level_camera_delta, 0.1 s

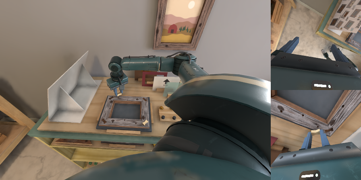R -105 443 468, -6 99 12, -82 2 -57, 28. L -580 106 138, -7 94 33, 98 1 20, 110. Base. Head -45 42. Camera 522, 0 67 74, 100 0 0

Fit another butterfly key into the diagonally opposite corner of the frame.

R463500490499490501489 L500500500 B500500500 E501500
